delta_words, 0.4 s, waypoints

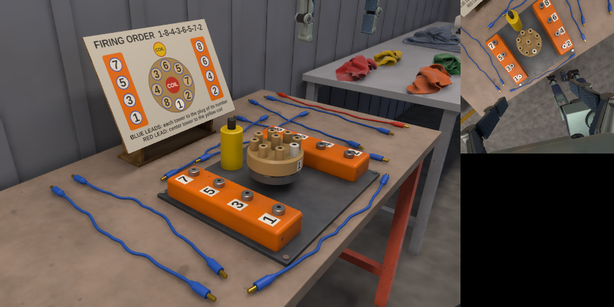R 189 121 697, 0 100 0, 86 0 51, 138. Base. Camera 1311, 0 45 89, 100 0 0

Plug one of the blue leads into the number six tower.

R left 12 away 13 tipright 1 close 40
